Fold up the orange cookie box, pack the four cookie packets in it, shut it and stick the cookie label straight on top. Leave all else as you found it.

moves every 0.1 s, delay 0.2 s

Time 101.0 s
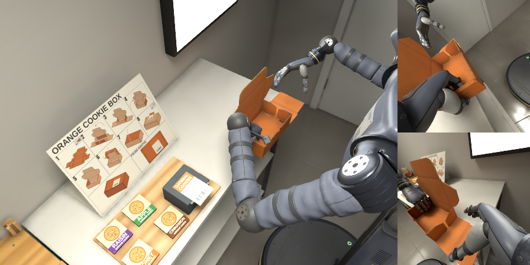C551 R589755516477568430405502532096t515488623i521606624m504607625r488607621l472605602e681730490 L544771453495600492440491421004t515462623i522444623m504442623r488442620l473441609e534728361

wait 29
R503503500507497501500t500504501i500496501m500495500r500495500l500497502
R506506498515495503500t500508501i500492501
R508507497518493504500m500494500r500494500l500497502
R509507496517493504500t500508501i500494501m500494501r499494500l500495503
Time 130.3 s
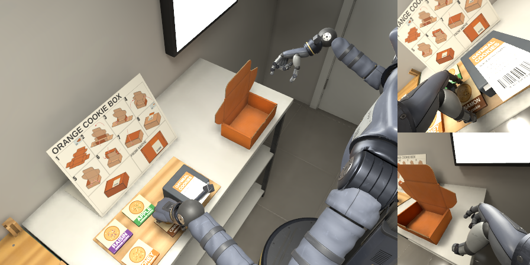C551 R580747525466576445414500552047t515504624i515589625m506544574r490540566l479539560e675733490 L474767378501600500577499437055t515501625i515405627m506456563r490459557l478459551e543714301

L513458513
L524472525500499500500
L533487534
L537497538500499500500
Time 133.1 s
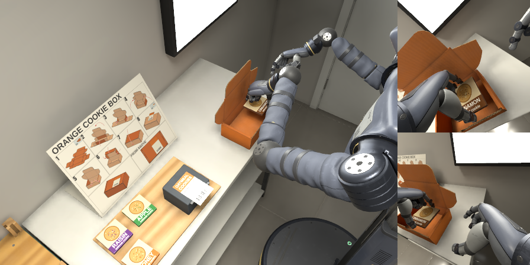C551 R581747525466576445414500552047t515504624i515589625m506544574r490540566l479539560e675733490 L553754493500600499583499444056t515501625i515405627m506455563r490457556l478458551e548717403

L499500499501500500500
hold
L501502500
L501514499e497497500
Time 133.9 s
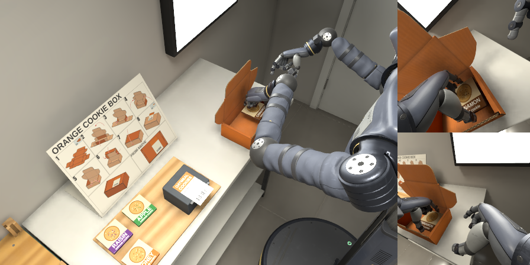C551 R580747525466576445414500552047t515504624i515589625m506544574r490540566l479539560e675733490 L552765494500600500583500444056t515501625i515405627m506455563r490457556l478458551e545714403

L501518499t500496500i500504500
Lt500499500i500501500
L500502500t500501500i500499500
Lt500502500i500498500
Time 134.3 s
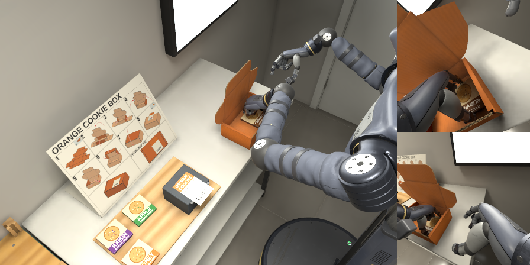C551 R581747525466576445414500552047t515504624i515589625m506544574r490540566l479539560e675733490 L552774494500600500583500444056t515501625i515405626m506455563r490457556l478458551e547716403

hold
hold
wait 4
L500482500
L500463500
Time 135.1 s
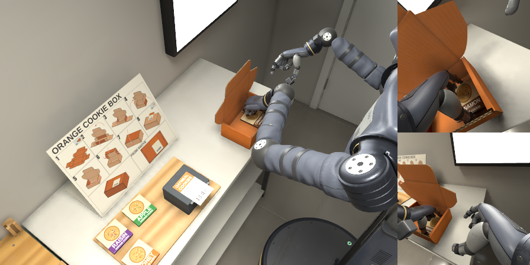C551 R580747525466576445414500552047t515504624i515589625m506544574r490540566l479539560e675733490 L552774494500600500583500444059t515503625i515403626m506455563r490457556l478458551e547716403

L501454499t500501500i500499500m500501503r500501502l500501501e482476505
L500456494t500503500i500498500m500501507r500503503l501503503e479474503
L496462480i500497499m500502507r500502506l501502505e472477491
L492470464t500503499m500501507r500501504l500501503e465481477
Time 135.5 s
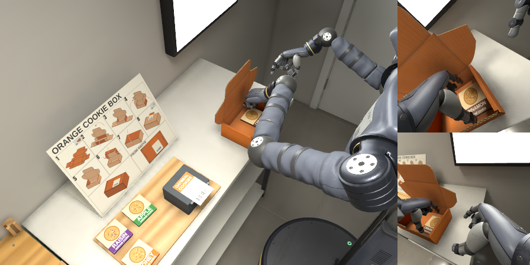C551 R580747525466576445414500552047t515504624i515589625m506544574r490540566l479539560e675733490 L552762494500600500583500444059t515504625i515403626m506455563r490457556l478459551e543711404

L483482452500501500500i500497499m500500505r500500503l500500502e463489463
L475492445i500496499r500500502l500500502e465498452
L471498443499501499500t500501500i500495499m500499502r500500502e468500446
L471499444499502499500r500500502e472498443
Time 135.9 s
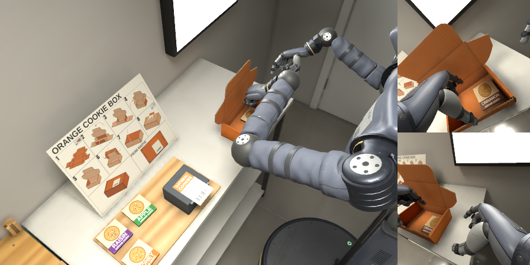C551 R581747525466576445414500552047t515504624i515589625m506544574r490540566l479539560e675733490 L547748478500600500582501443062t515507624i515403626m506457573r490460562l478461556e525703390

L472498445r500500502l501500502e477496441
L472498444499501500500r500500502e481493439
L471499445499501500500r500500502e486491437
L469499446500501500500l500500501e491488435
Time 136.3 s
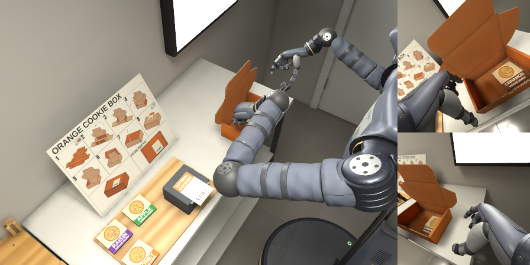C551 R580747525466576445414500552047t515504624i515589625m506544574r490540566l479539560e675733490 L536747457500600500581500442065t515508624i515400625m506456574r490460564l478461557e517702371

L466499449500501500500r500500501l500500501e495485435
L462499452499501500500e500483437
L456500457499501500500e504481442
L452501462500501500500e507480449
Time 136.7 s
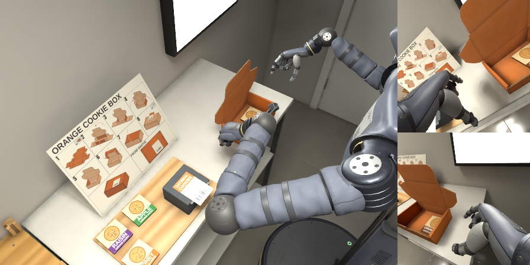C551 R580747525466576445414500552047t515504624i515589625m506544574r490540566l479539560e675733490 L523747434500600500580500440065t515508624i515400625m506456574r490460566l479461559e512697343

L448501466500502500500
L446501470
L445502472500501500500
L445502472500501500500
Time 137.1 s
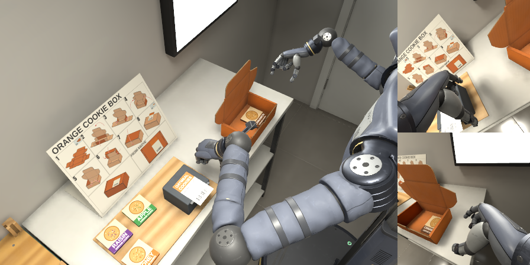C551 R580747525466576445414500552047t515504624i515589625m506544574r490540566l479539560e675733490 L503747417500600500579499439065t515508624i515400625m506456574r490460566l479461560e515689321

L445502472
L445502472500501501500
L445501472e501492495
L446502472500501500500e498493501
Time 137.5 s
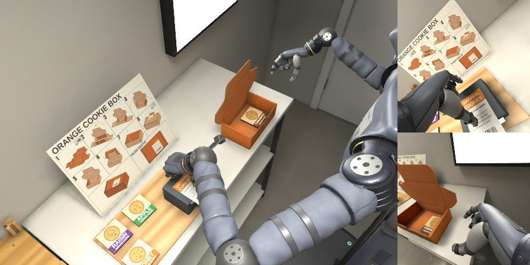C551 R580747525466576445414500552047t515504624i515589625m506544574r490540566l479539560e675733490 L476748403501600500578499437065t515508624i515400625m506456574r490460566l479461560e518684312

L448508473500502500500e497498505
L453518476
L469533483
L486543492
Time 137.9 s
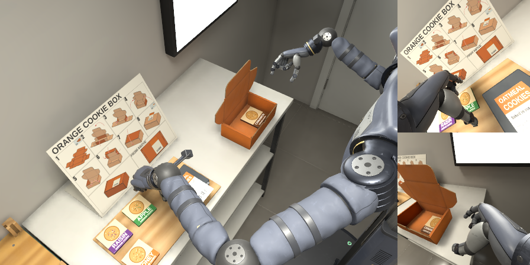C551 R580747525466576445414500552047t515504624i515589625m506544574r490540566l479539560e675733490 L456749393501600500577499436065t515508624i515400625m506456574r490460566l479461560e517683313

L497531498
L500512500
hold
hold
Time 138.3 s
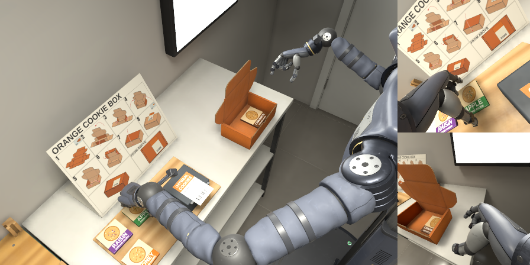C551 R580747525466576445414500552047t515504624i515589625m506544574r490540566l479539560e675733490 L447764388501600500576499435065t515508624i515400625m506456574r490460566l479461560e516689317

L499510502
L496520503t500499500i500499500
L497522503
L498517502
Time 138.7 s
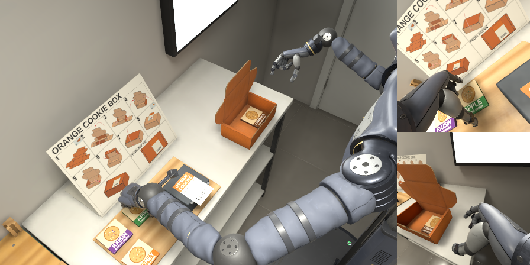C551 R581747525466576445414500552047t515504624i515589625m506544574r490540566l479539560e675733490 L447767389501600500576499435065t515508624i515400625m506456574r490460566l479461560e516691320

L500510500t500501500
hold
hold
Lt500496500i500504500
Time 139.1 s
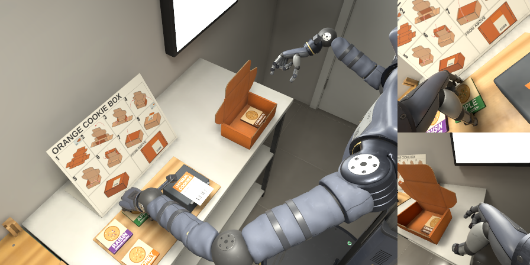C551 R580747525466576445414500552047t515504624i515589625m506544574r490540566l479539560e675733490 L446773390501600500576499435064t515507624i515399625m506456574r490460566l479461560e516693322

Lt500496501i500504501
Lt500491502i500508502m500500497r500500497l500500498
Lt500491502i500509502l501500497
Lt500492501m500500497r500500497
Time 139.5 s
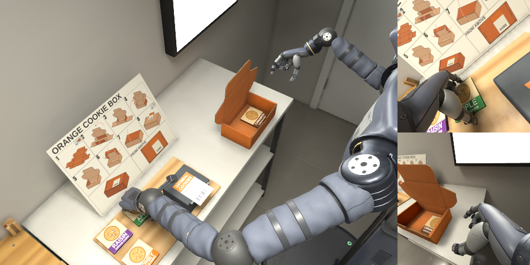C551 R580747525466576445414500552047t515504624i515589625m506544574r490540566l479539560e675733490 L446773389500600500576499435061t515505625i515402625m506456574r490460566l479461560e516693322

Lm500500497r500500497l501499497
Lm500500497r500500497
Lm500500497l500500498
Lm500500497r500500497l500500498
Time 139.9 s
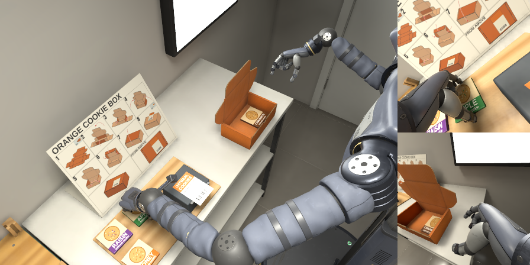C551 R581747525466576445414500552047t515504624i515589625m506544574r490540566l479539560e675733490 L446773389500600500576500435056t515502626i515405627m506456570r490460562l479461556e516693322

hold
Lm500500497r500499497l500499498
hold
Lm500500497l500499498
L500497500m500499498r499499499
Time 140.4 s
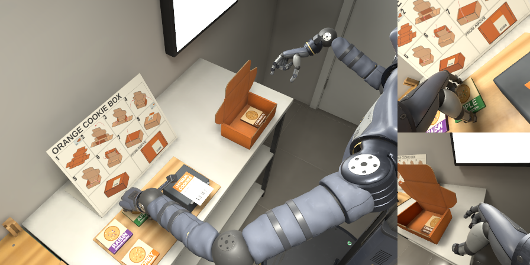C551 R581747525466576445414500552047t515504624i515589625m506544574r490540566l479539560e675733490 L446773389500600500576500435056t515501625i515405627m506456565r490459558l479460553e516693322

L500478500
L500456501e499478487
L502445502r500499499l500499499e499475486
L508448504e501478486
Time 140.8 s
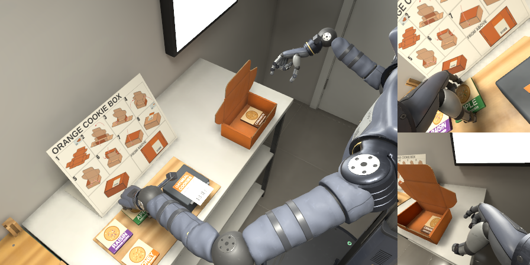C551 R580747525466576445414500552047t515504624i515589625m506544574r490540566l479539560e675733490 L446767390500600500576500435056t515501625i515405627m506455563r490458557l478459551e516692320

L523461511
L537476518500499500500
L546489523
L550496525500499500500
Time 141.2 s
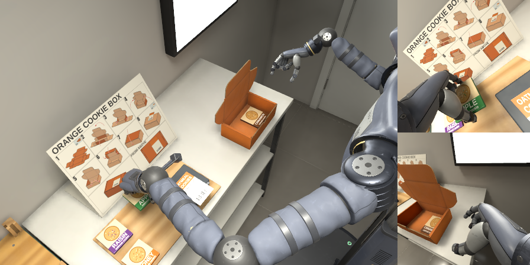C551 R580747525466576445414500552047t515504624i515589625m506544574r490540566l479539560e675733490 L453748393500600500577500436056t515501625i515405627m506455563r490457556l478458551e516683314

L551500525500499499500
L551501525500498499500
L551501525e496505510
L550500525e495506513
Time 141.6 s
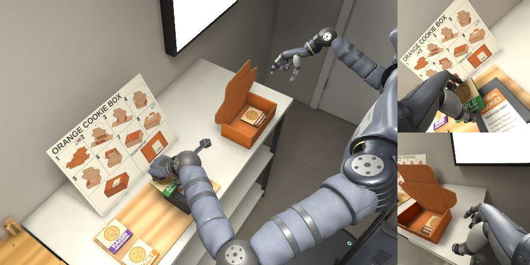C551 R580747525466576445414500552047t515504624i515589625m506544574r490540566l479539560e675733490 L474746403500600500578500437056t515501625i515405627m506455563r490457556l478458550e518683312

L550500525500499500500e494509517
L551501525e493511521
L550501526500499499500
L549501529500499499500
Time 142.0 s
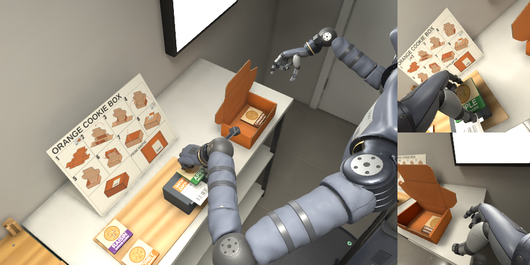C551 R580747525466576445414500552047t515504624i515589625m506544574r490540566l479539560e675733490 L496746414500600500579500439056t515501625i515405627m506455563r490457556l478458550e516686317

L546501533500499500500
L542502537500499500500e494517550
L537502541500498499500e496515556
L532502545e500515559
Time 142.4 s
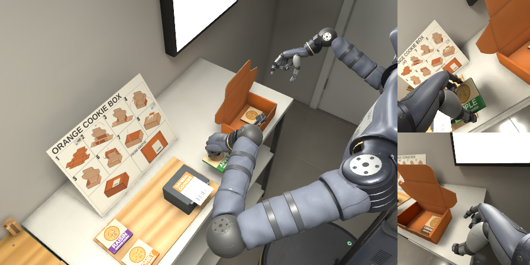C551 R580747525466576445414500552047t515504624i515589625m506544574r490540566l479539560e675733490 L516746427500600500580500440056t515501625i515405627m506455563r490457556l478458550e513693331

L529503548500499500500e505514560
L525504550500499500500e509511559
L524504551500499500500e513508558
L523504551500499500500e517507555
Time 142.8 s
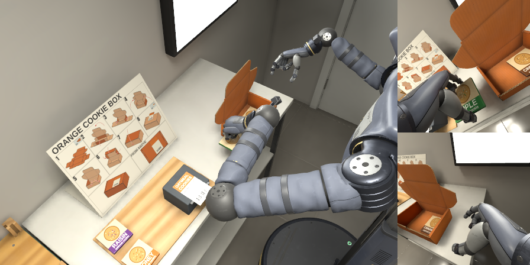C551 R580747525466576445414500552047t515504624i515589625m506544574r490540566l479539560e675733490 L531748449500600500581500442056t515501625i515405627m506455563r490457556l478458550e514700362

L521505550500499500500e520505552
L518509547e522505546
L508516534501499500500e517506530
L498521520
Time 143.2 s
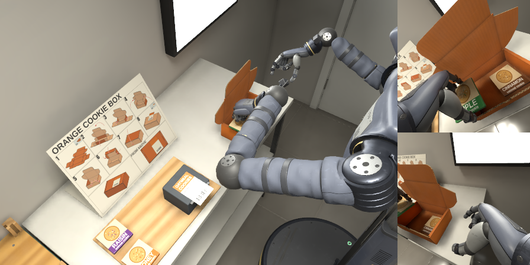C551 R580747525466576445414500552047t515504624i515589625m506544574r490540566l479539560e675733490 L539750468500600499582499443056t515501625i515405627m506455563r490457556l478458550e520702380

L494516507
hold
hold
hold
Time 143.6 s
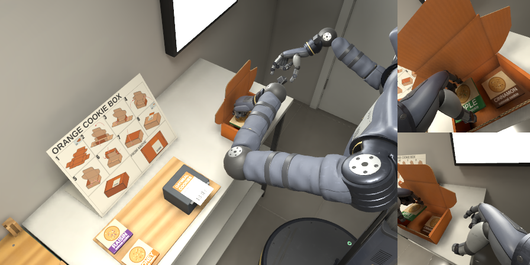C551 R580747525466576445414500552047t515504624i515589625m506544574r490540566l479539560e675733490 L539757476501600499583499444056t515501625i515405627m506455563r490457556l478458550e525705388

L501514500
L501528500
L501532500
L501529500
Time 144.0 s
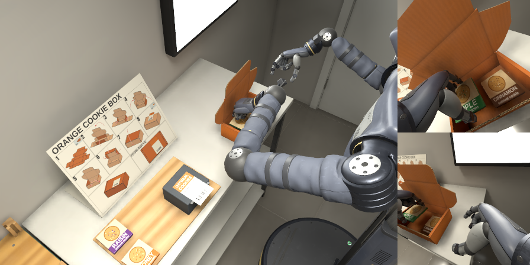C551 R581747525466576445414500552047t515504624i515589625m506544574r490540566l479539560e675733490 L539761476500600500583499444056t515501625i515405627m506455563r490457556l478458550e526706388

L501524500e506507501
L501517500t500496501i500504501
L500509500t500499500i500501500
L500503500500499500500t500501500i500499500
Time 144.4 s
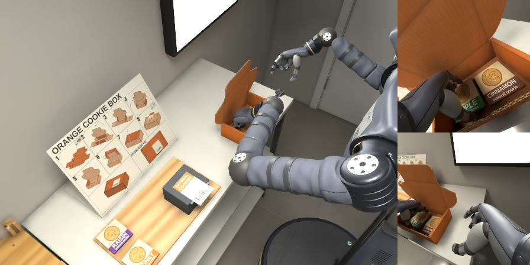C551 R580747525466576445414500552047t515504624i515589625m506544574r490540566l479539560e675733490 L539772476500600500583499444056t515501625i515405627m506455563r490457556l478458550e529711388

Lt500501500i500498500
Lt500501500i500499500
hold
hold
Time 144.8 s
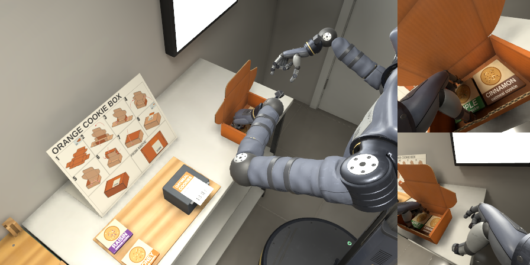C551 R581747525466576445414500552047t515504624i515589625m506544574r490540566l479539560e675733490 L540774476500600500583500444059t515503625i515403626m506455563r490457556l478458550e530712388

L500481499
L500462499
L501453498t500501500i500499500m500501503r500501502l500501501e487480501
L501455493t500503499i500497499m500500506r500503503l501502505
L497462477i500496499m500500506r500502506l500502504
